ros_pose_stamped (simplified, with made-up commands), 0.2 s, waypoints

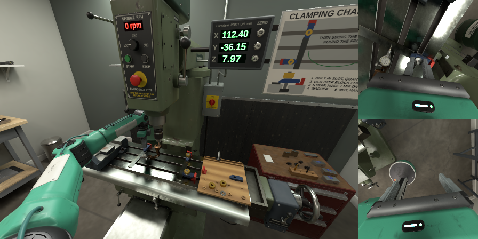R 392 -423 380, 0 0 -100, 0 -100 0, 110. L 628 628 43, 0 0 -100, 87 49 0, 22. Base. Head 32 24. Camera 133 50 552, 77 48 -41, 53 -85 0
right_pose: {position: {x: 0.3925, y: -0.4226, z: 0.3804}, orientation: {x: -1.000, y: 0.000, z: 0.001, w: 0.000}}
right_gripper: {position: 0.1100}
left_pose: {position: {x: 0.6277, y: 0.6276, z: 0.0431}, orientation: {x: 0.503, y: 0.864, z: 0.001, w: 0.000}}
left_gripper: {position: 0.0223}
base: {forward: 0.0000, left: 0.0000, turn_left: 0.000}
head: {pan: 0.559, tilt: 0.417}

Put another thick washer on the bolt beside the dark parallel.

right_pose: {position: {x: 0.3924, y: -0.4227, z: 0.3804}, orientation: {x: -1.000, y: 0.000, z: 0.001, w: 0.000}}
left_pose: {position: {x: 0.6281, y: 0.6275, z: 0.0375}, orientation: {x: 0.503, y: 0.864, z: 0.001, w: 0.000}}
left_gripper: {position: 0.0000}
base: {forward: 0.0000, left: 0.0002, turn_left: 0.000}
